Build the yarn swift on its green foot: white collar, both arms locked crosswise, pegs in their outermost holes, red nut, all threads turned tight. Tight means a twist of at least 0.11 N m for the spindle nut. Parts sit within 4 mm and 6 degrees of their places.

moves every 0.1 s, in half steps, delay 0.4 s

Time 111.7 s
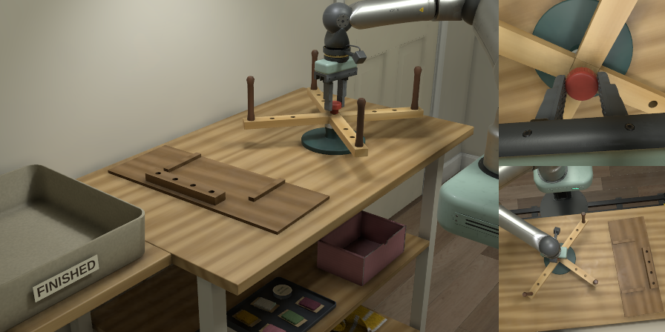C523 R554639673500600500415500447035e643575683

R500500500500604500500
R500500500500606500500
R500500500500604500500e493466482
R500500500500604500500
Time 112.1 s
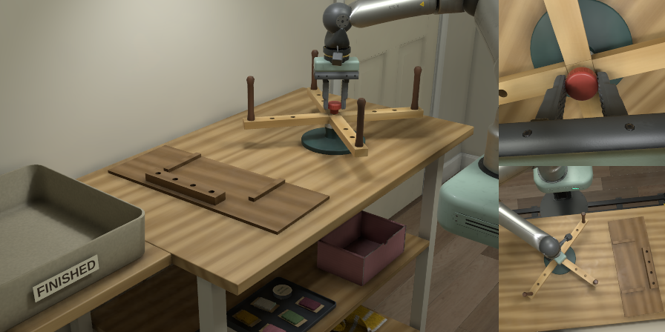C523 R554639673500600500402500520035e643568680

R500500500500604500500
R500500500500606500500
R500500500499606499500e488466478
R500500500499604499500
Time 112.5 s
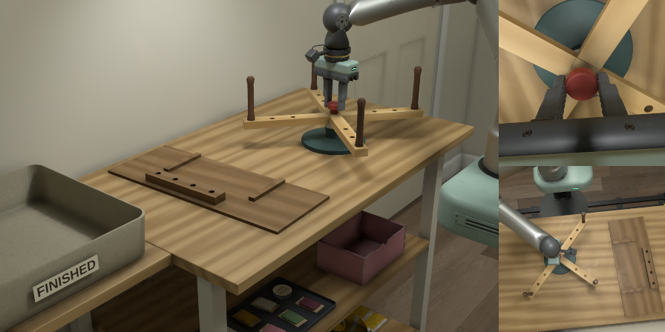C523 R554639673500600500446500584035e642559676

R500500500500604500500
R500500500500606500500
R500500500500606500500e485468472
R500500500500604500500
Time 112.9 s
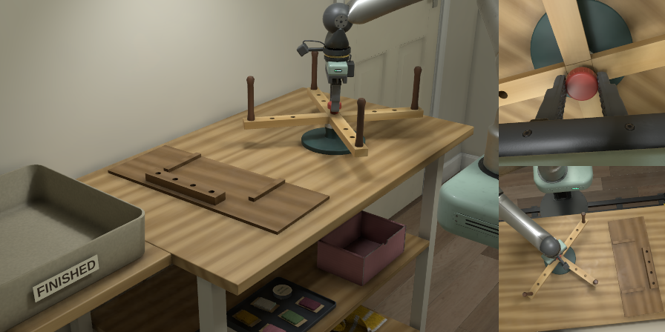C523 R554639673500600500522500598035e639551670

R500500500500604500500
R500500500500604500500
R500500500500604500500
R500500500500604500500e480474469
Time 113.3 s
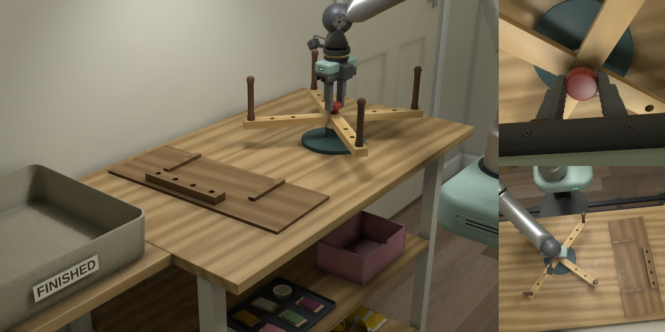C523 R554639673500600500585500552035e636543664

R500500500500604500500
R500500500500606500500
R500500500501602499500
R500500500501588499500
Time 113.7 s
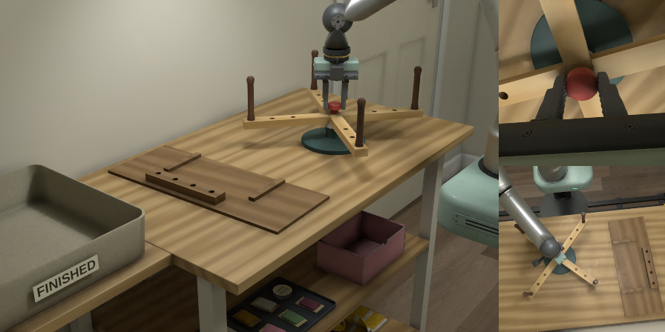C523 R554639673500600500597500476035e631537656

R500500500500570500500
R500500500500542500500e496496493
hold
hold
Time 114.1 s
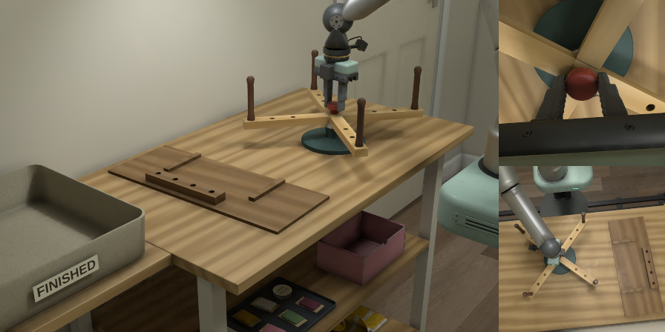C523 R554639673500600500547500412035e626532649

hold
R500500500500484500512
R500500500500462500500
R500500500500434500500
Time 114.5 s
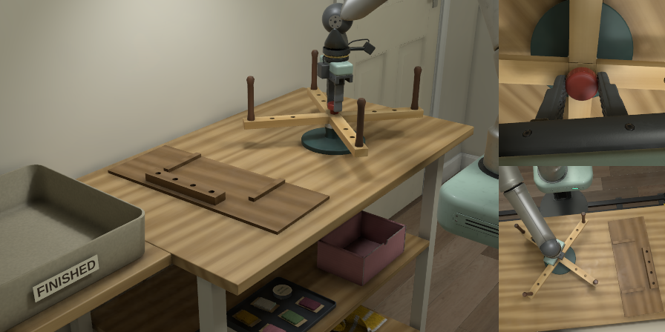C523 R554639673500600500529500404035e626531648

R500500500500408500500
R500500500500398500500
R500500500500396500500e526526536
R500500500500396500500
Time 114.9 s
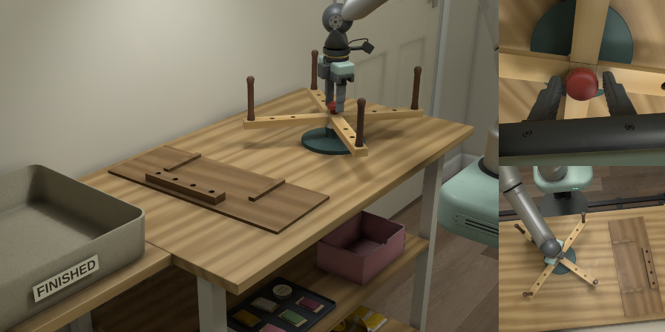C523 R554639673500600500548500412047e627533650

R500500503500396500500
R500500500500396500500
R500500500500394500500
R500500500500396500500e522536535
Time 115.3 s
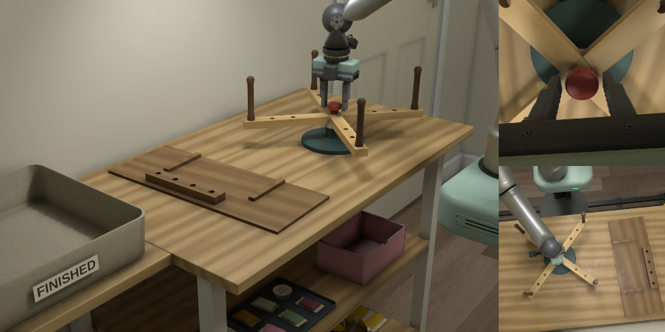C523 R554639673500600500598500480047e632538658

R500500500500396500500
R500502500500396500500
R500502500500396500500
R500500500500394500500
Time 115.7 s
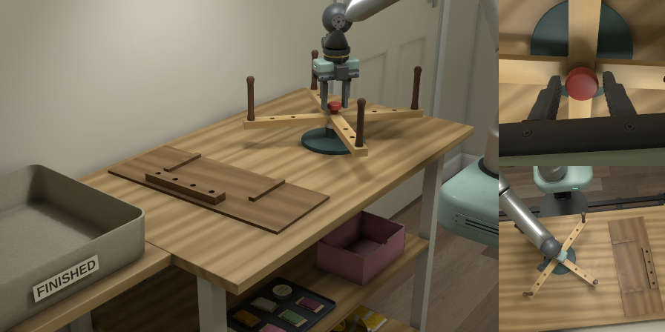C523 R554639673500600500588500547047e636545665

R500500500500396500500e515542531
R500500500500396500500
R500502500499396499500
R499500499499394499500
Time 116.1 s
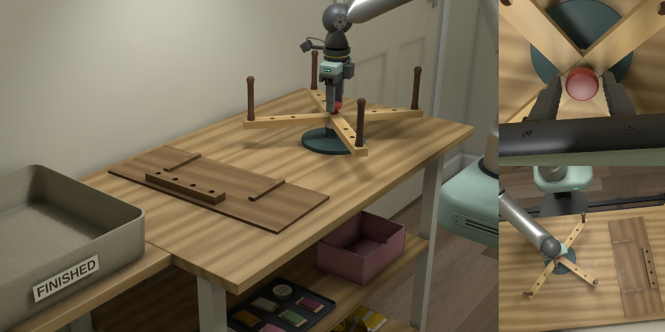C523 R554639673500600500528500596047e640552671

R500500500500394500500e509540523
R500500500500396500500
R500502500500396500500
R500502500500396500500e504536515
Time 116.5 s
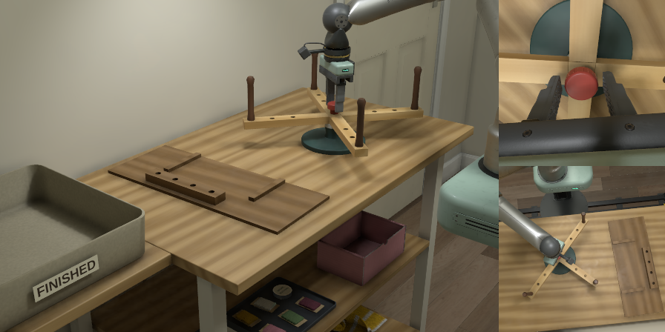C523 R554639673500600500451500587047e642561677

R501500501500396500500
R500500500500396500500
R499500499500398500500e502532513
R500500500500410500500
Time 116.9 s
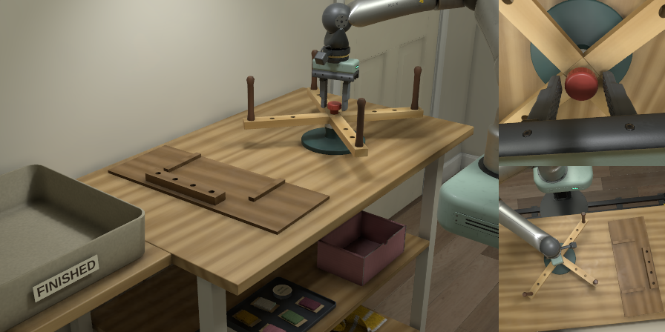C523 R553639673500600500403500526047e643569681

R500500500500430500500
R500500500500460500500
hold
hold
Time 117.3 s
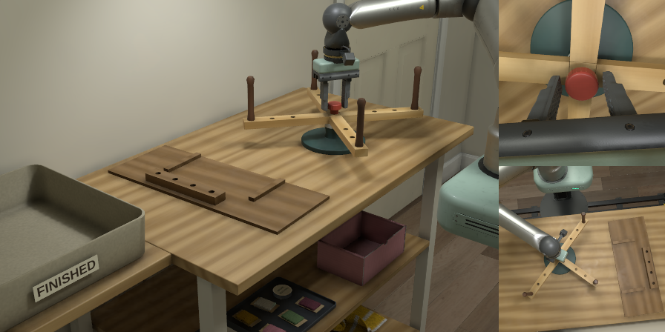C523 R554639673500600500413500451047e643576683

hold
R500500500500516500484e497502500
R500500500500536500500
R500500500500564500500
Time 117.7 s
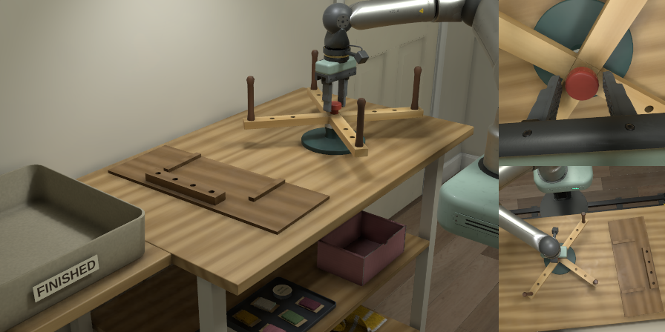C523 R554639673500600500427500431047e643577684

R500500500500590500500e498472490
R500500500500602500500
R500500500500604500500e496468487
R500500500500606500500
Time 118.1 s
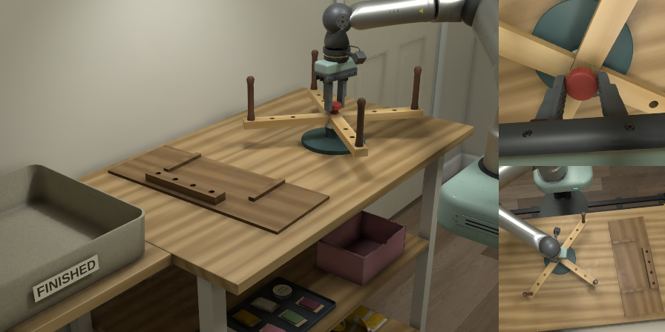C523 R554639673500600500411500454035e643575683

R500500500500606500500
R500500500500606500500e494468483
R500500500500604500500
R500500500500604500500
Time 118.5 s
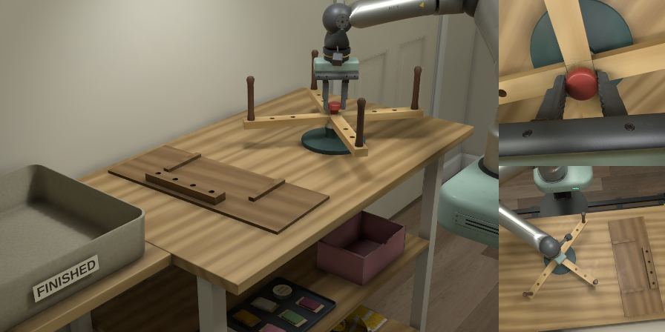C523 R554639673500600500402500520035e643568680

R499500499500604500500e491464480
R499500499500606500500
R500500500500606500500
R500500500500604500500
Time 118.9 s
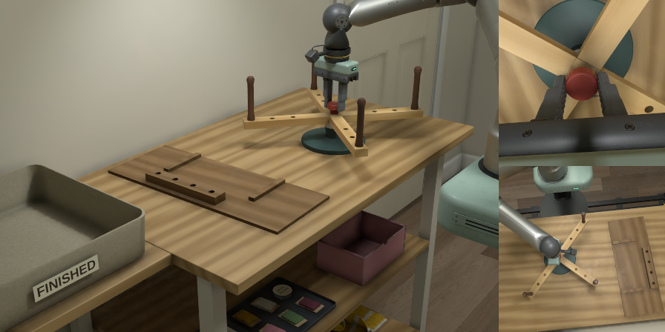C523 R554639673500600500446500584035e642560676

R500500500500604500500e485466475
R500500500500604500500
R500500500500604500500
R500500500500604500500
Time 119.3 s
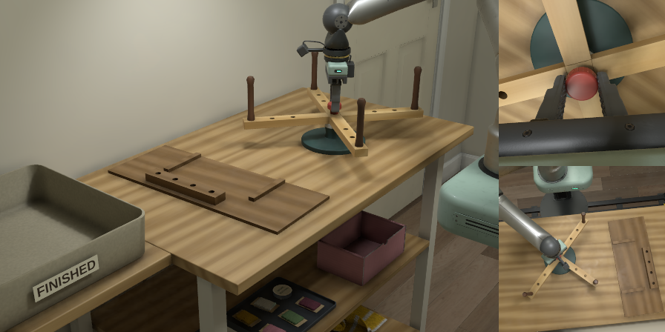C523 R554639673500600500522500597035e639551670

R500500500500606500500e481470471
R500500500500604500500
R500500500500604500500
R500500500500606500500
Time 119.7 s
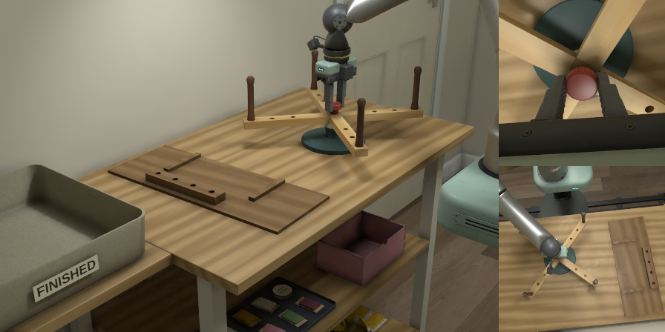C523 R554639673500600500585500553035e636543664

R500500500500604500500
R500500500500604500500
R500500500500602500500e480482472
R500500500500590500500
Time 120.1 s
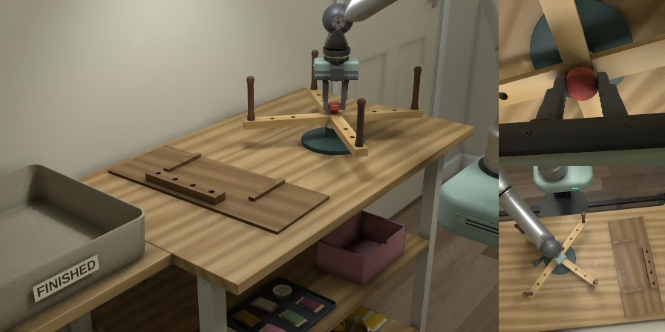C523 R554639673500600500594500466035e631537657

R500500500500570500500
R500500500500540500500
hold
hold
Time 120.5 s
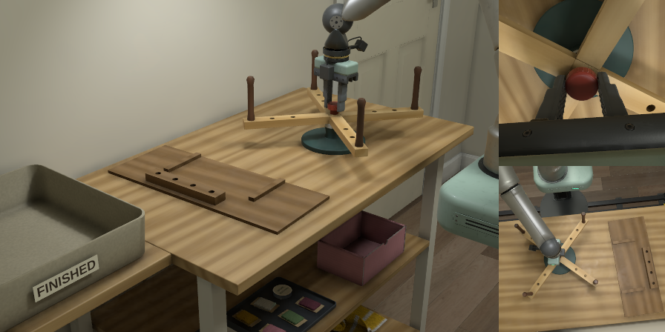C523 R554639673500600500553500415035e627533650

R500500500500484500512
R500500500500464500500
R500500500500434500500
R500500500500408500500
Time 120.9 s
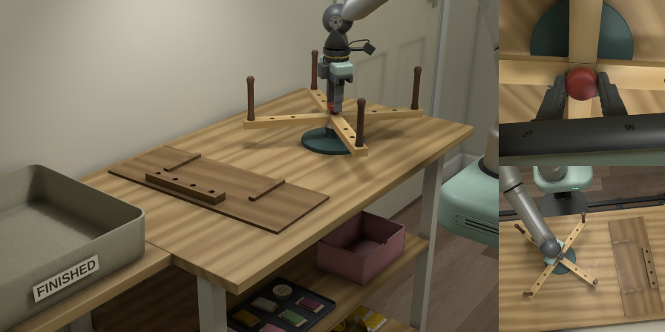C523 R554639673500600500529500404035e626532648

R500500500500396500500e525524535
R500500500500396500500
R501500501500396500500
R500500500500396500500
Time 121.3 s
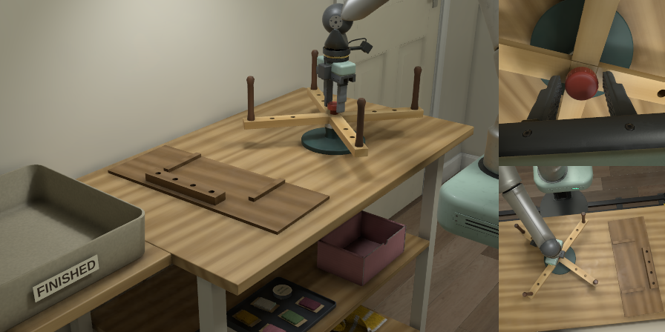C523 R553639673500600500562500422047e628534652

R500500500500396500500e523532536
R500500500500396500500
R501502501500396500500
R500500500500396500500
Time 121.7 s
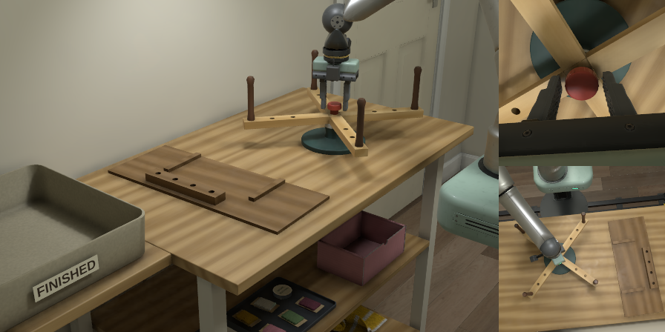C523 R554639673500600500600500500047e633540660

R499500499500396500500e519538532
R500500500500396500500
R500502500500396500500
R500500500500396500500
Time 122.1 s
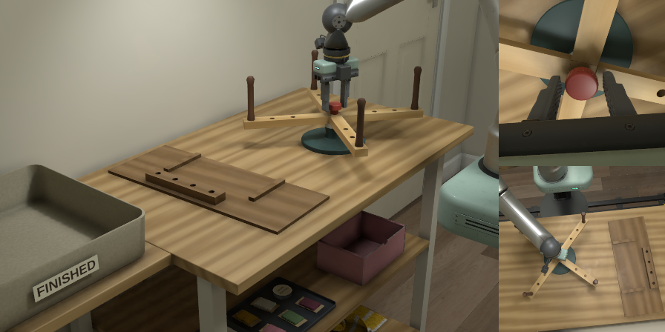C523 R554639673500600500577500564047e637547667

R500500500500396500500e513542527
R500500500500394500500
R500502500499394499500
R500500500499396499500
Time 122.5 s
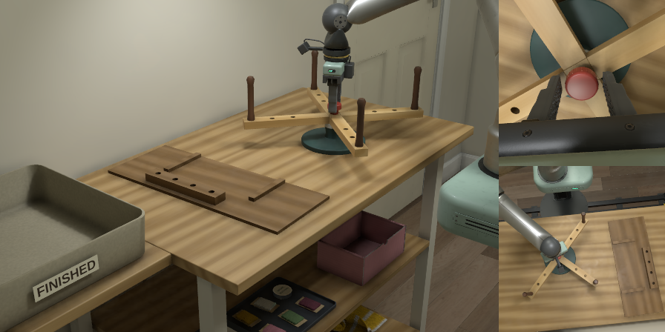C523 R554639673500600500499500600047e640555673

R500500500500396500500e506538520
R500500500500396500500
R500502500500396500500
R500500500500396500500e502536516
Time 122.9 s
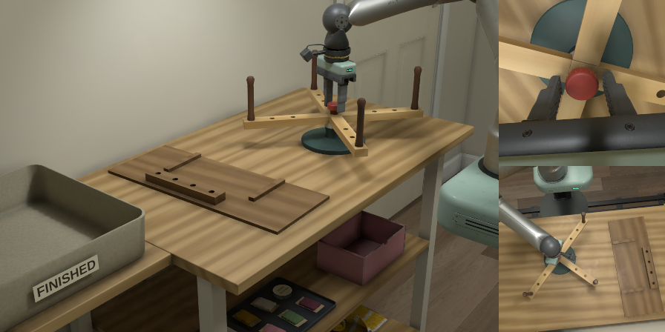C523 R554639673500600500428500569047e642563678

R500500500500396500500
R500502500500398500500
R499500499500410500500e499528510
R500500500500428500500
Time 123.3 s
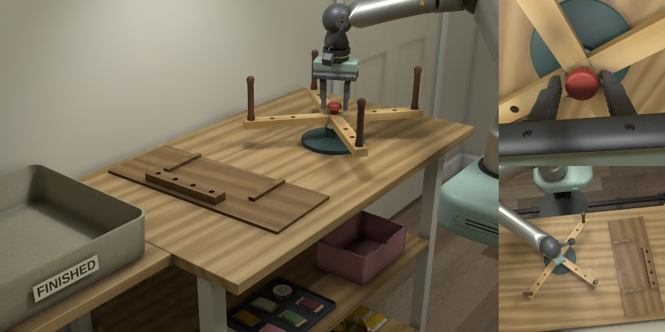C523 R554639673500600500400500507047e643571682

R500500500500460500500
hold
hold
R500500500500500500500
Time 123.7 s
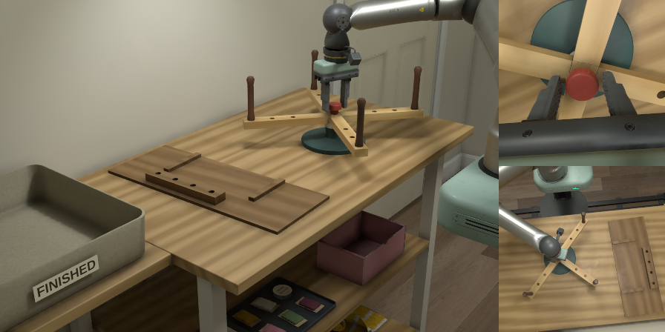C523 R553639673500600500420500440047e643577684

hold
R500500500500502500484
R500500500500516500500
R500500500500536500500
R500502500500566500500e497486494
